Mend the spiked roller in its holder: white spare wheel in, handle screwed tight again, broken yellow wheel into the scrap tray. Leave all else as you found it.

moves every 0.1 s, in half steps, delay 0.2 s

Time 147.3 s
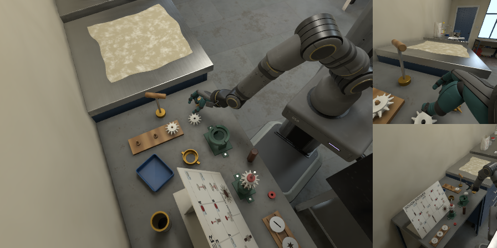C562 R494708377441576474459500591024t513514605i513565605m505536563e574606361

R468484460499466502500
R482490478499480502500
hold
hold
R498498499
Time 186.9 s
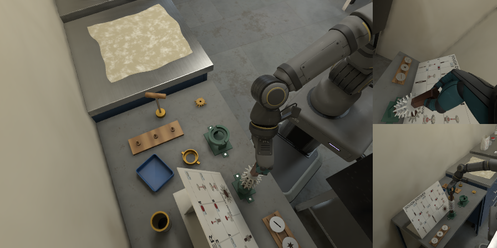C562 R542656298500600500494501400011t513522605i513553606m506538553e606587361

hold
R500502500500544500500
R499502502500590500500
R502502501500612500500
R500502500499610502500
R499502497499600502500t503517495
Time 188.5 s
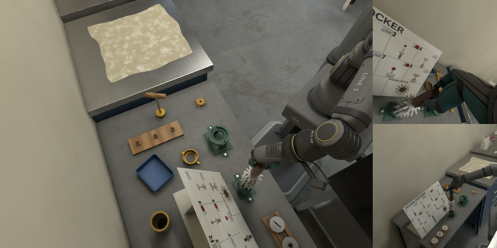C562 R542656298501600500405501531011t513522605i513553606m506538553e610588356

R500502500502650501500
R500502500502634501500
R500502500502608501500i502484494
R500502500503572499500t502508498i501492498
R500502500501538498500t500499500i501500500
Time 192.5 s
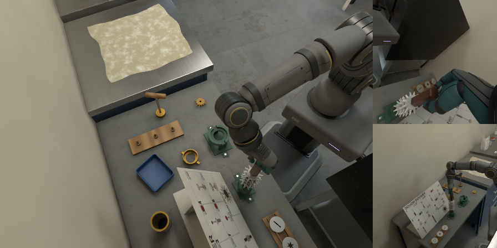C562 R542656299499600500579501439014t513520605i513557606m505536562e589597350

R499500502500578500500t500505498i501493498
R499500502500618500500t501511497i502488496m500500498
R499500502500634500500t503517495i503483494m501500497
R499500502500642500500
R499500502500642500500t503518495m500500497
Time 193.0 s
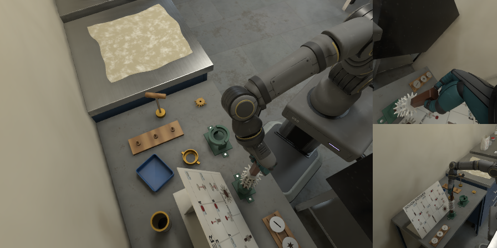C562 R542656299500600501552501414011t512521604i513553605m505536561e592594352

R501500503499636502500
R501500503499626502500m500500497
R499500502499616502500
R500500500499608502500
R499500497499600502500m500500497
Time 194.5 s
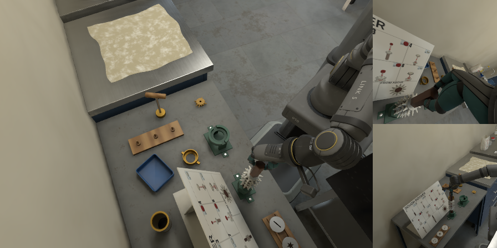C562 R542656299501600499414501551011t513522604i513553605m506537553e609588354

R500500500502642501500
R500500500502624501500
R500500500502598501500t503516496i502485495
R500498500503564499500t501507498i501493498
R499498502501534498500t500499500i500501500
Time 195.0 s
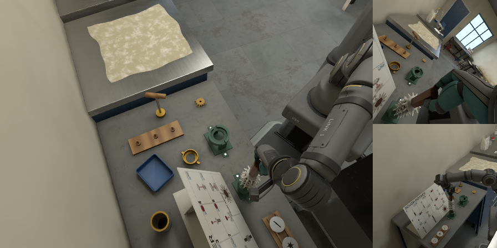C562 R542656299500600500494500600011t513522604i513553605m506537553e595601336

Rt500499500
R499500502500504500500t500499500i500501500
R500500500500502500500t500498500i500502500
Rt500496500i500504500
Rt501494500i500508500m500499504
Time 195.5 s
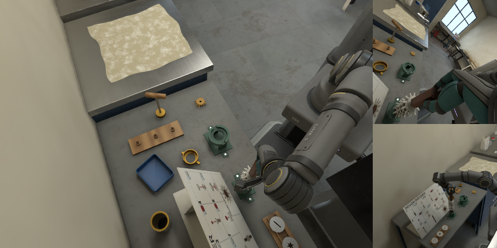C562 R542656299500600500516500599014t512520604i513555606m506537553e591606332

Rt501497500m500500505
Rt500499500m500501506
Rm500500505
R499500502500492500500m500500504e498494508
R499500502500456500500m500499503
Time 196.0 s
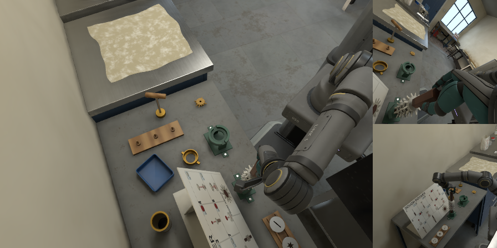C562 R542656299500600500516500599023t513515604i513563606m506537558e591606332

R499500502500412500500
R499498502500380500500
R502498501500364500500
R500498500500360500500
R499498502500360500500
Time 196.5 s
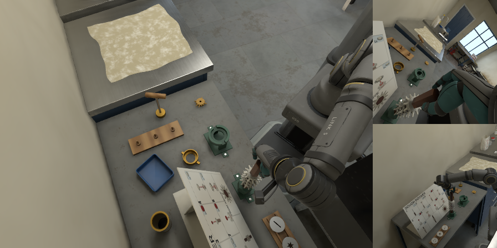C562 R542657299500600500468500595022t513515604i513563606m506536562e596600337

R499498502500360500500
R501498503500362500500
R502498501500362500500
R502498501498364499500
R499498502498376499500
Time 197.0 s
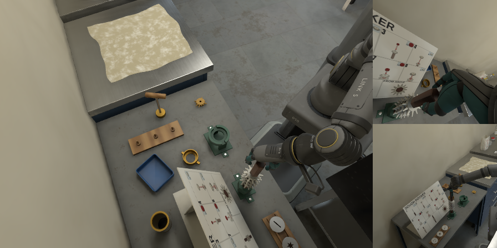C562 R542657299501600501403500522022t513515604i513563606m506536562e610588355

R496498500497390501500
R493498501497402501500
R493498501497408501500
R493496501498410499500
R496496500496406498500
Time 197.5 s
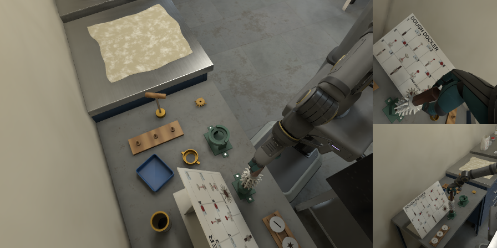C562 R543657299500600502419501441022t513515604i513563606m506536562e617585366

R496496498496392498500
R497498496496376498500
R495498496496364500500
R497498496496360498500
R498498499498360499500
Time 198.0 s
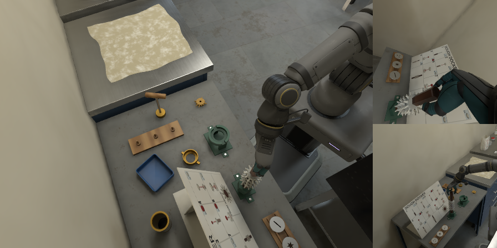C562 R542657299500600502481502402022t513515604i513563606m506536562e611586363

R499500502499364497500t500503500i500496500
R499500502499384497500t500505500i500494500
R498502504499412497500t500505500i500494500
R499500502501448498500t500505500i500494500
R499500502501484498500t500504500i500494500
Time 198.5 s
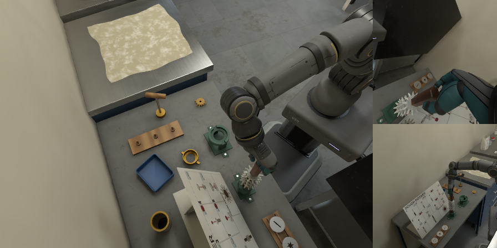C562 R542656299499600500569500427017t513518605i513559606m506536562e592595352

R500500500500536500500t500504500i500493500
R500500500500586500500t500503499i500495498
R499500502502620501500t501509498i501490497m500500498
R499500502500634500500t502516495i502485494m500500497
R499498502500638500500t503517495i503485495
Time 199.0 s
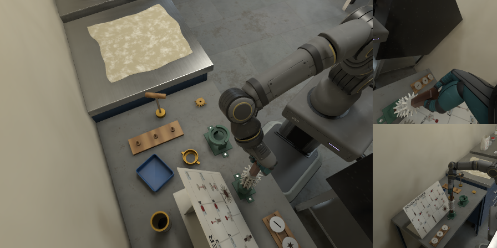C562 R542657299500600500558500419012t512521605i513554606m506536562e591595352

R499498502499638502500t503518495i503484494m500500497
R499498502499630502500m500500497
R499500502499620502500
R500500500499610502500m500500497
R500500500499602502500
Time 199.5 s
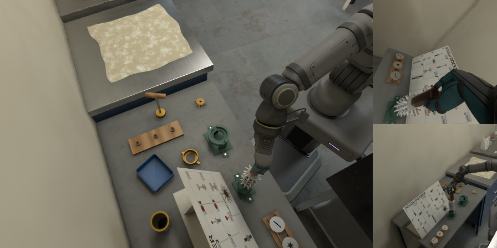C562 R542657299500600501466501406010t512522604i514553605m506536557e610586363

R499498497499596502500
R499498497499596502500m500500498
R497498496501602503500
R496498498500608504500
R495498497500620504500t503517495m500501499
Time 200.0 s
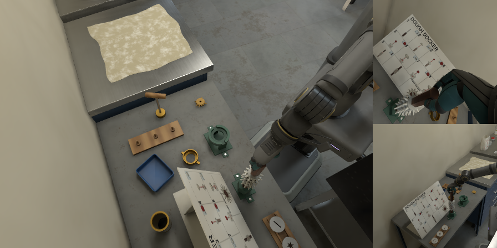C562 R543657299502600501412502452010t512522604i514553605m506536554e617585366

R494498499500630504500
R495498497503638504500
R496498498503640504500
R498498499504640502500
R499498502504640502500
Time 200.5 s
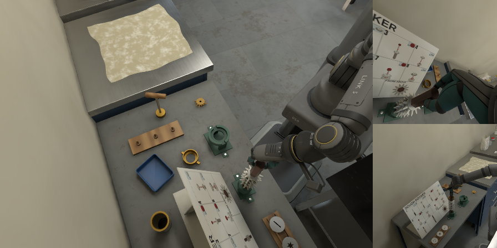C562 R542657299501600499408501539011t512522604i513553605m506537553e610587356

R500498500502640501500
R500498500502638501500
R500498500502618501500
R499498502503592499500t503514496i502487496
R499498502503556499500t501505499i500495499
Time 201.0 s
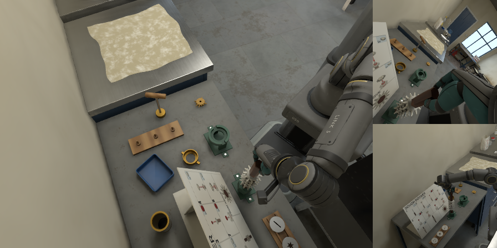C562 R542657299500600499483501599011t512522604i513553605m506537553e597599338

R499498502501530498500t500499500i500501500
Ri500501500
Rt500498500i500501500
Rt500498500i500502500
Rt500495500i500505500m500500501
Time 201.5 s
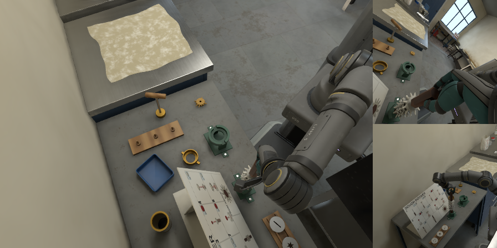C562 R542657299500600500516500599014t512520604i514556606m506537553e591606332

Rt501495500i500507500m500499505
Rt501497500m500500505
Ri499503500m500500505
R497500501500490500500m499500505
R498500499500448500500
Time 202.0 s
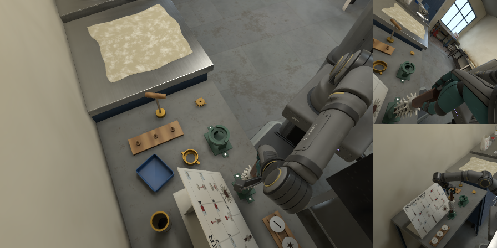C562 R542657299500600500517500599022t513516604i513563606m506537557e591606332

R498500499500404500500
R500500500500372500500m500500501
R501498503500360500500
R502498501500354500500
R502498501500354500500
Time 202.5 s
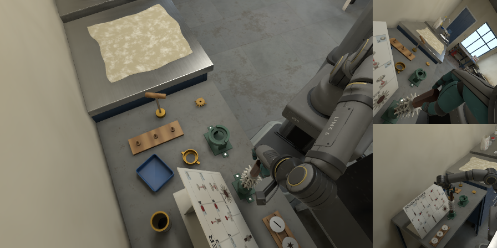C562 R542657299500600500465500594022t513515604i513563606m505536562e597599337

R500498500499354502500
R499498502499356502500
R499498502500360500500
R501500503500366500500
R499498502498378499500
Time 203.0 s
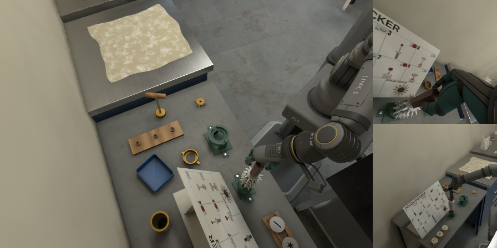C562 R542657299500600501401500515022t513515604i513563606m505536562e611587356

R497498501497392501500
R496496500496402500500
R494496499497406501500
R494496499498406499500
R494496499498404499500
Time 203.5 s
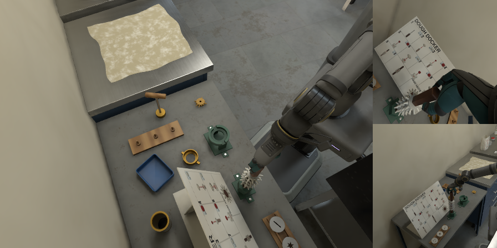C562 R543657299500600502423501437022t513515604i513563606m505536562e617585366

R495498497496390498500
R496498498496374498500
R496498498496362498500
R496498498496356498500
R498498499498354499500
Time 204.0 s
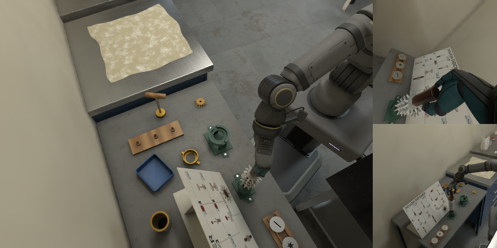C562 R542657299500600502489502401022t513515604i513563606m505536562e609586362

R498500499499354497500t500502500i500497500
R499500502499374497500t500505500i500494500
R498502504499402497500t500505500i500493500
R498500504501440498500t500505500i500493500
R499500502501474498500t500504500i500493500
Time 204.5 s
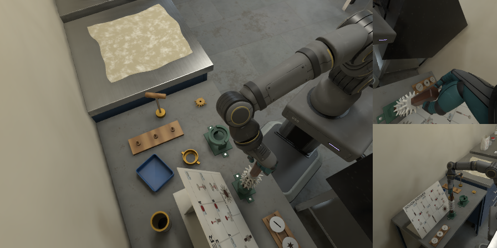C562 R542657299499600500578500437017t513518604i513560606m505536562e589597350

R500500500503528499500t500504500i501493500
R500500500502580501500t500501500i501496499
R501500503500620500500t500508498i501491497m500500499
R501500503500638500500t502515496i502486495m500500497
R499500502500644500500t503518495i502484494
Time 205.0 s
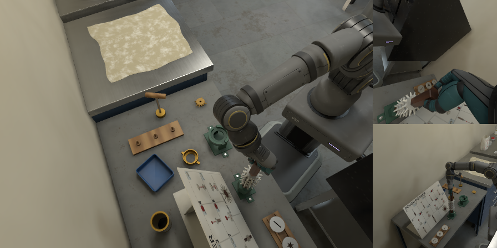C562 R542657299500600501573501431012t512520605i513554606m505537562e587598349

R499500502500646500500m500500497
R499500502499640502500t503518495i502483494m500500497
R499500502499630502500
R499500502499620502500m500500497
R500500500499608502500
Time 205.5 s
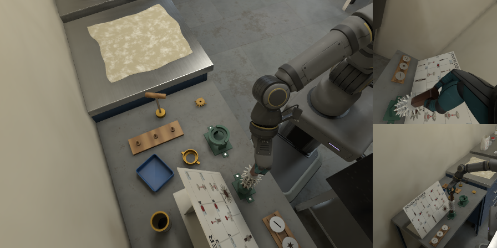C562 R542657299501600502480502402010t512522604i513553605m505537557e607587361

R501500498498600504500
R499500497498596504500m500500498
R499500497499598502500
R497498496499602502500
R496498498501610503500t504517495m500501499
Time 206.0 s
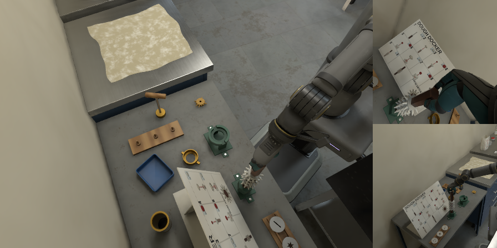C562 R543657299501600501418502443010t512522604i513553605m505537554e617585366

R495498497500624504500
R496498498502636505500
R496498498502644505500
R498500499503646504500
R498500499501646503500
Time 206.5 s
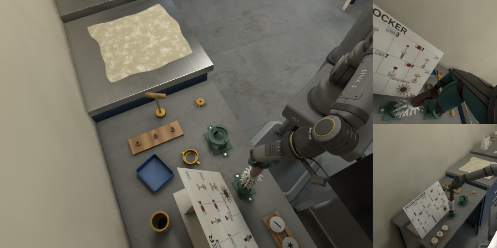C562 R542657299501600500403501525011t513522605i513553605m505538553e612587359

R498500499502646501500
R500500500502646501500
R500500500503634499500
R500500500503610499500
R500500500503578499500t501510498i502491498
